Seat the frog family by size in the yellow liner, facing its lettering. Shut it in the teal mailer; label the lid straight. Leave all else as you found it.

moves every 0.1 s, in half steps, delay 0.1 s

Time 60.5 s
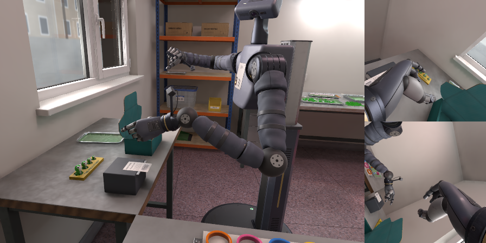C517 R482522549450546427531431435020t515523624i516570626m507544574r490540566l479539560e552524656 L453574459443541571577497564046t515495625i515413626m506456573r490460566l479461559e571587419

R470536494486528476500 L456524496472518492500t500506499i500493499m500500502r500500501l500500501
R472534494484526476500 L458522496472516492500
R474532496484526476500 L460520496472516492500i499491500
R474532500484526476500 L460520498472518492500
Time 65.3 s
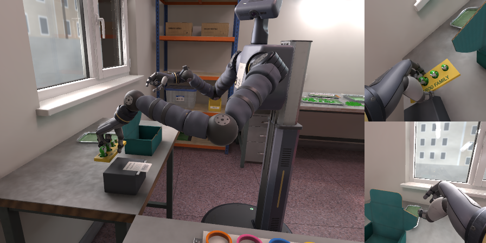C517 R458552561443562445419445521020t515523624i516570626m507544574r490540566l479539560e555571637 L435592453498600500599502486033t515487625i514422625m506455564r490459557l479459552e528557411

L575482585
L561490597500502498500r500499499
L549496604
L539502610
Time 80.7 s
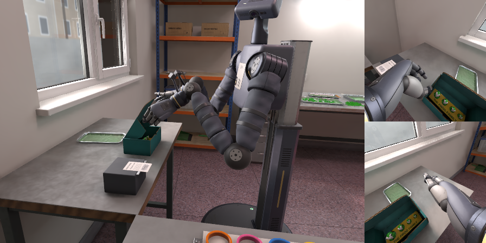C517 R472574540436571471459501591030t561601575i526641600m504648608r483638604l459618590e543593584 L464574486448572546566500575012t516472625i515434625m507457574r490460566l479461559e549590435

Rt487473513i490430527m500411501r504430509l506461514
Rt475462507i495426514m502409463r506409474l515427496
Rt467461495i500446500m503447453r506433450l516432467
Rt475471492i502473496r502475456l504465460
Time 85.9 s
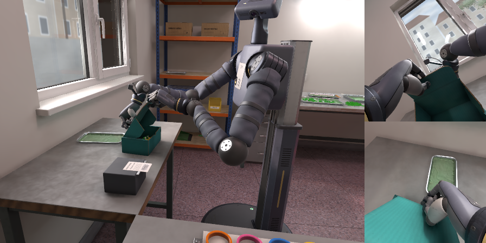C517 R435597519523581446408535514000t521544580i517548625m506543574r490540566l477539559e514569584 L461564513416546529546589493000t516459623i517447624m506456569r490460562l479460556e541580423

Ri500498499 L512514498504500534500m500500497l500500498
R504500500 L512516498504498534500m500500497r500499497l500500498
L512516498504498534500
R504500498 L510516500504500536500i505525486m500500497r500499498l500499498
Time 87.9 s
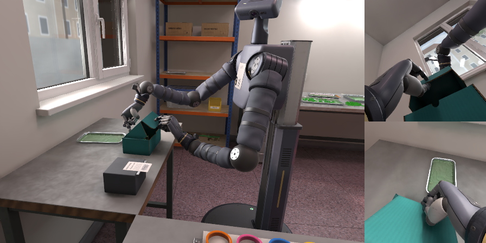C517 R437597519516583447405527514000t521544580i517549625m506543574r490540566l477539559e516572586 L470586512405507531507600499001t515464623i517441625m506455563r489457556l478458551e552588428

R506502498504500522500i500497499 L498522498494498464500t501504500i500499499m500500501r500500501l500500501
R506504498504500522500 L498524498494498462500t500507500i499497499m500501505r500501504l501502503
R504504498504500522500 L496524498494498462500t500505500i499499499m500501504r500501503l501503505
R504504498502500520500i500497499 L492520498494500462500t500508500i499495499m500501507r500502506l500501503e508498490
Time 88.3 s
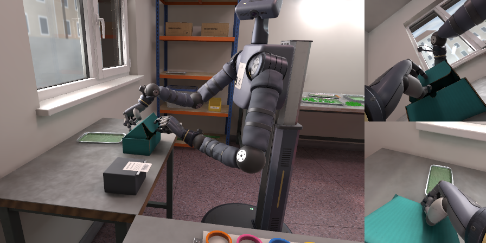C517 R437597519502586449402511515000t521544580i517547624m506543574r490540566l477539559e520575589 L471591512409530530530595496011t515471624i516434625m506456566r490458558l478459553e557588426

R504504500502500514500 L494518498494500464500t500505500i499494499m500500504r500500504l501502503e502496490
R504504500502500508500 L494512498496500476500t500502500i499495500m500499504r500500504l501501503
Li499497500m500500502r500500502
L496502500498500496500i499499501m500500502r500500502l501500502
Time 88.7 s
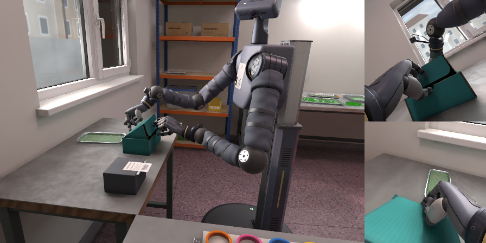C517 R437597519493587451401501515000t521544580i517547624m506543574r490540566l477539559e523578591 L471594512417548529549587493019t515476624i515428624m506456571r490459563l479461557e558588424

Li499500501m500500502r500500502
L496502498m500500502l500500501
Ri500498499 Li500501500m500500502r500501501
R500506500500500500500 Li500501500
R500506502502502510500 L494506500i500502500l500499501
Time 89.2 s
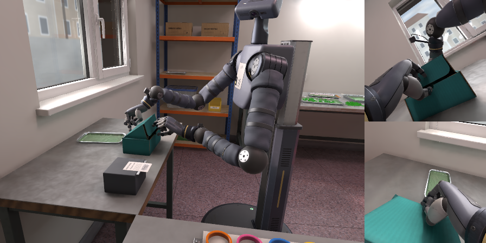C517 R437597519493587451401501515000t521544580i517547624m506543574r490540566l477539559e523578591 L471594512418549529549587492018t515475624i515428625m506457574r490459566l479462559e558587424

R502504506504502522500 L494508502500502498500
R504504506504502526500 L496512502
R504506504504502528500 L500514502i500502500
R504506502504500528500 L502516500
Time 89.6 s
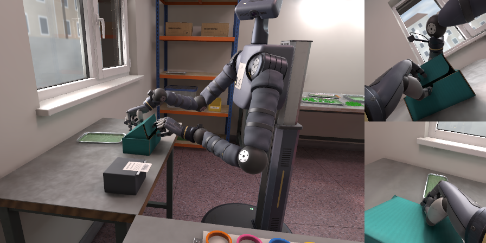C517 R437597519482586452402488516000t521544580i518545624m506543574r490540566l477539559e527581593 L470596513418549530549587492018t515475624i515430625m506457574r490460566l478461560e558587424

R504508500504500526500t500501500 L502516500
R504510500504500522500i499503501 L502514500i500498501
R502512500504500518500i499504501 L502512500
R500518502i499502501 L504508498i500496501
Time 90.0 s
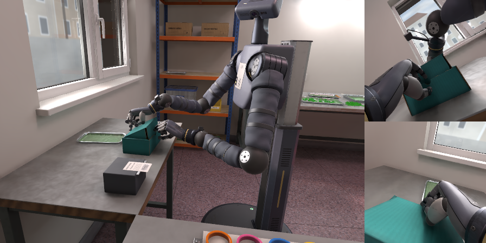C517 R437596519466583455406470515000t521544580i518545624m506543574r490540566l477539559e532585594 L472599513418550530550586492016t515475624i515433625m506457574r490460566l478461560e559588424

R496526502i499502501 L506506498i499495501
R492530504t500501500i499503501 L512500496
R490526502 L522492496i499497500
R488502502498500488500t499500500 L532484494i500501499
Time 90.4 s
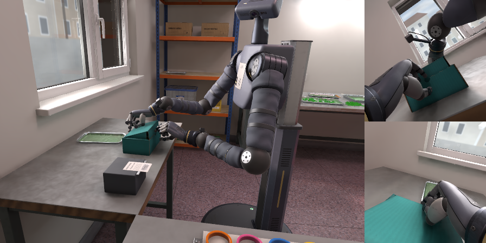C517 R437599520463582456407466515000t522545580i517548625m506543574r490540566l477539559e533586593 L474600512418550530550586492018t515475624i515429626m506456574r490460566l478461560e561588424

R490478502496500474500i500499500e460470504 L534484490
R506454498494500468500e458466506 L520488468498496502500i500502500
R534446494494500466500t500499500 L507494442496492504500
R564458489494500464500 L503496418496492504500
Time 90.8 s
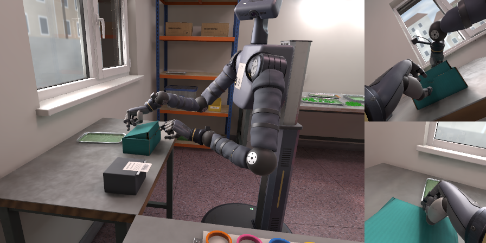C517 R436595520476585453403482516000t521545580i517548625m506543574r490540566l477539559e527581594 L479597509418550528550586492017t515475624i515430625m506456574r490460566l478461560e565586420

R582476485494500462500 L501496404496490502500e515450438
R586500485496500462500 L501496400496490502500
R576518487496498464500 L499496402496488504500
R550532494496498468500e508508498 L499498402494488504500
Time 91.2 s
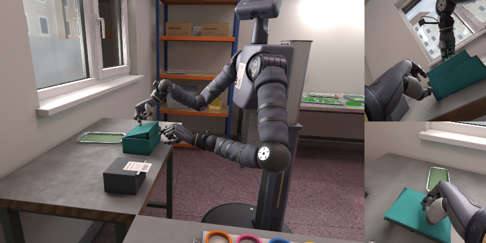C517 R453589517499586449402509517000t521544580i517548624m506543574r490540566l477539559e526580593 L480596489415549521548587493017t515475624i515430626m506456574r490460566l478461560e569576407

R526538498496500474500e500498506 L499498400494488502500
R510536500498500484500e500498508 L499498400494488502500
R502528500i500501500e504502506 L499498400494488502500
R500518500 L499498402494488502500
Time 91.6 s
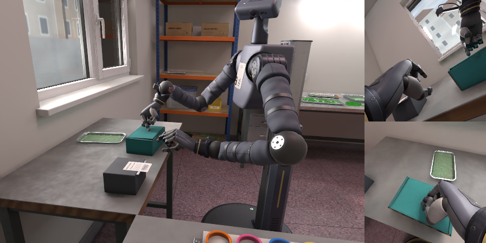C517 R460595516514584447405526516000t521544580i517547624m506543574r490540566l477539559e527581593 L480596470413548513547588493017t515475624i515430626m506456574r490460566l478461560e573563396

R502512500 L499496402494488502500
Ri499504502 L499496400494488500500
Ri499505502 L499496402494488500500
L499496414496488500500
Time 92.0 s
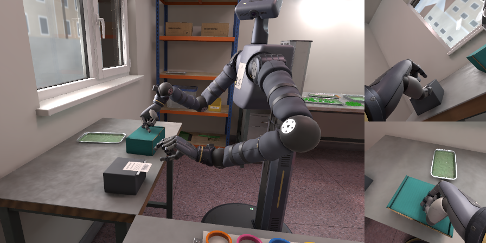C517 R460597516515583447405527515000t521544580i518544623m506543574r490540566l477539559e528581594 L480595445412547503547588493017t515475624i515430626m506456574r490460566l478461560e574550389

Ri499506502 L499496428496490500500
Ri499507502 L500498448
L500500468498496500500
Ri498508503 L500500484
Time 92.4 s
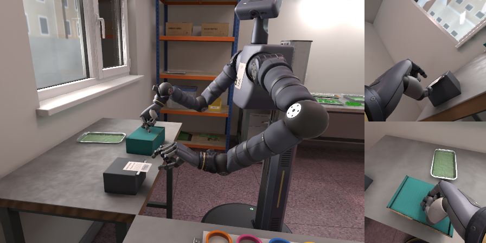C517 R460597516515583447405527515000t521544580i518544623m506543574r490540566l477539559e528581594 L480594429412547496547588494017t515475624i515430626m506456574r490460566l478461560e575540386

Ri498510503
L498500500500498500500
Ri498509503 L498500500
Ri499505502
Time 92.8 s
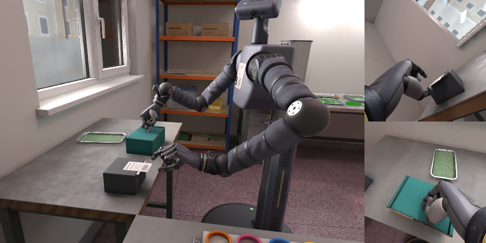C517 R461597516515583447405527515000t521544580i518545623m506543574r490540566l477539559e528581594 L480594427412547494547588494017t515475624i515430626m506456574r490460566l478461560e575540386

Ri498508503
R504508500i499503501 L496502502t500497501i500503500
R520502498500506500500i499506502 L478510504t500497500i500505499l501500499
R534494496500510500500i500500501 L462520506498500502500t500498500i500504500l501500500
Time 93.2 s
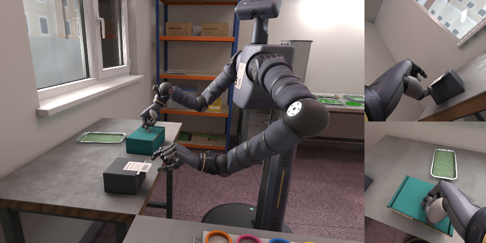C517 R461597516515583447405527516000t521544580i518546623m506543574r490540566l477539559e528581594 L479594427412547494547588494015t515474625i515432626m506456574r490460566l478461560e575540386

R526484496i499504502 L460522506t500498499i500503499
R504476500500502498500i499500500 L468518504t500494499i501506499m500500498r500500498l500500499
R466466510500500492500i500499500 L480510502t500496500i501505500m499500500r500499500l500501500
R442460521498498488500i500499500e442448509 L492504502i500502501m500500501r500500501
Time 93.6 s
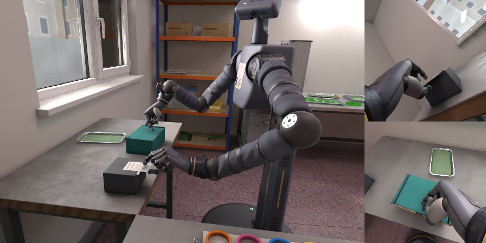C517 R464593516514583446406529520000t521544580i517549624m506543574r490540566l477539559e529583593 L472598428411546494546588493008t515469624i516438625m506456573r490460565l479461559e574548389

R454470516498500490500i500499500e454454516 Lt500498501i500501501m500500501r500500501l500500501
Re482480510 Lt500497499i500503499l500499500
Lt500498500i500501500
Lt499497500i500504500
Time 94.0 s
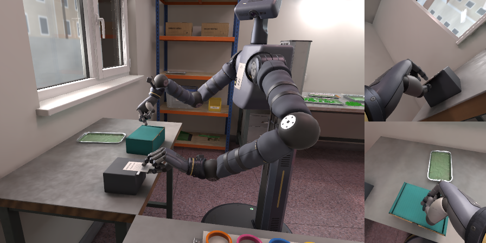C517 R457588518519581445408534519000t521544580i517548624m506543574r490540566l477539559e521575594 L471599428411546494546588493003t515466624i516441625m506457574r490460566l478461560e573549389

hold
L498502500t500496500i501505500
Lt500496500i500505500
R500500502 Lt500496500i500501500
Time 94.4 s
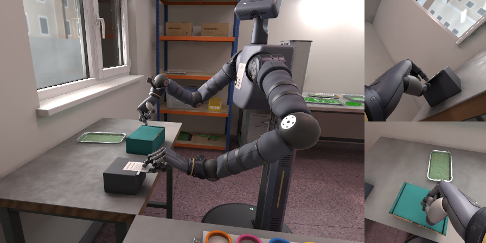C517 R457588518519582445408534519000t521544580i517548624m506543574r490540566l477539559e521575595 L471599428411546494546588493000t515463624i516444626m506457574r490460566l478461560e573549389

Lt500496500
Lt500495500
Lt501497499i501506498
Lt501494498i502511497m500500498r500500498l501500498
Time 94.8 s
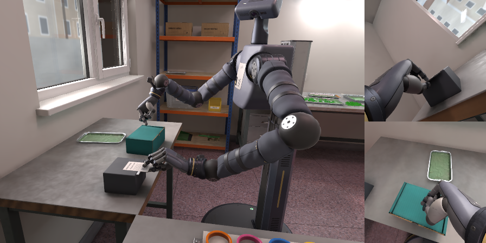C517 R457588518519582445408534519000t521544580i517548624m506543574r490540566l477539559e521575595 L471599428411546494546588493000t515460625i516443626m506457574r490460566l478461560e573549389

L498500500t502491496i503515495m500500497r500500497
R494500502500500498500 Lt501491496m500500497r500500497l501500497
R468496510498500490500 L500496500m500500497r500500497
R444492520496500484500 L500490502m500500497r500500497l500500498
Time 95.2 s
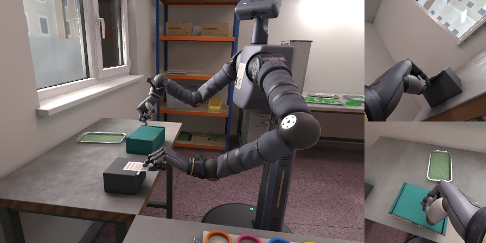C517 R456588519520581445408535519000t521544580i517548624m506543574r490540566l477539559e521575595 L471598428411546494546589493000t515458623i517445626m506456571r490460563l479460557e573549389

R452494518496500486500 L500478502m500500497r500500497l500500498
R476498512498500492500 L502462502m500500497r500500497l500500498
R494498506 L508442500m500500497r500499497l500499498
L510432506m500500497r500499497l500499498
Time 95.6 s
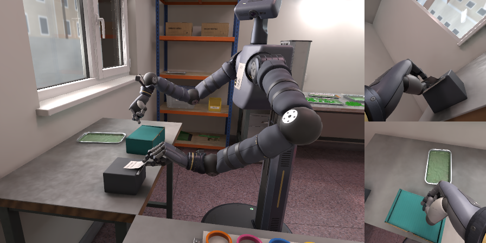C517 R448588522527578443412544518000t521544580i517548624m506543574r490540566l477539559e516570592 L471592428411546494546588493000t515458623i518447625m506456567r490460559l479460554e573546387

L504448534502500500500t501493498m500500497l500499498
L499472566504500502500m500499498r500499498l500499498e490526508
L495492590504500504500
L495502602504500504500
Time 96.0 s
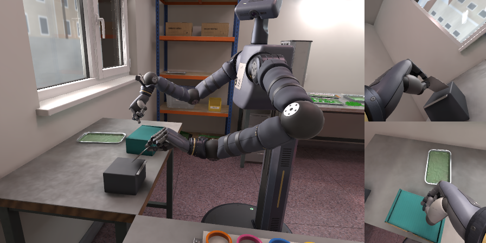C517 R448587522527578443412544519000t521544580i517548624m506543574r490540566l477539559e515570592 L471583438411546494546589495000t515458623i518447625m506456564r490459557l478459552e572541386

L497510608506500502500m500499499r499498499
L497510608
L495508608504502500500
L493504606e473580566
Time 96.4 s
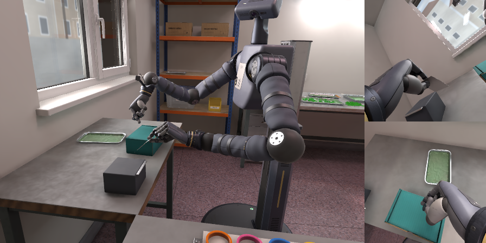C517 R448587522527578443412543519000t521544580i517548624m506543574r490540566l477539559e515570592 L470585461411545496545589498000t515458623i518447625m506455563r490457556l478458551e570563396

L491502606504504500500e467572570
L489496606e467568576
L489494608502502498500t502493498e465564582
L489492606502502496500
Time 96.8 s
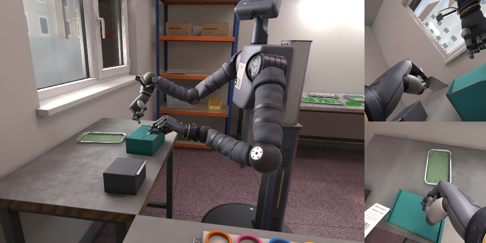C517 R448587522527578443412543519000t521544580i517548624m506543574r490540566l477539559e515570592 L468585484411545498545589499000t515458623i518447625m506455563r490457556l478458551e563579412

L489490606502504496500
L489490604
L489494592502502498500e467530582
L491502574502502496500e473518564
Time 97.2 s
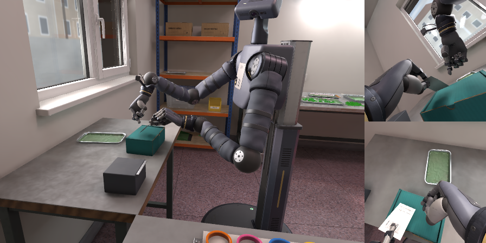C517 R448587522527578443412543519000t521544580i517548624m506543574r490540566l477539559e515570592 L466583507412547500547588500000t515458623i518447625m506455563r490457556l478458551e556591431

L494516542500502488500
L496530514496502478500
L498532500496502474500
L498524500496500476500
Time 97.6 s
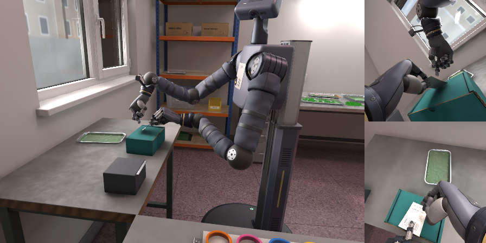C517 R448587522527578443412543519000t521544580i517548624m506543574r490540566l477539559e515570592 L464588514417556500556583498000t515458623i518447625m506455563r490457556l478458551e552593441

L498514500498500484500t503493497
L498506500500500492500
hold
hold
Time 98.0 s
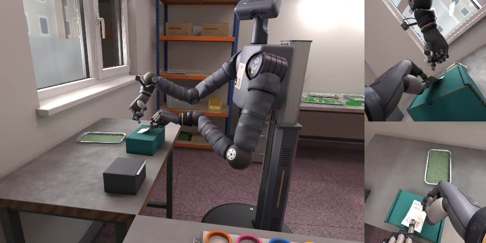C517 R448587522527578443412544519000t521544580i517548624m506543574r490540566l477539559e515570592 L464591514424565499564576497000t516458623i518447625m506455563r490457556l478458551e552593442

hold
hold
R504502502 L500500504498494498500
R508506504 L500502506498490494500
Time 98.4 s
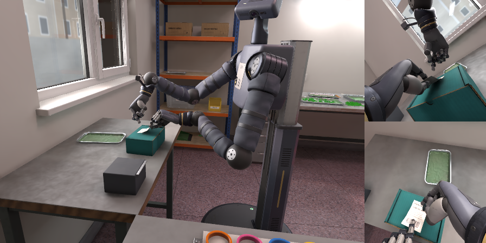C517 R448587522527578443412543519000t521544580i517548624m506543574r490540566l477539559e516570592 L464591514424565499565576497000t516458623i518448625m506455563r490457556l478458551e552593442

R516514498 L498506506498492488500
R520520490 L498512504496498486500
R526526482 L498514500498500490500
R530528480 L500514498
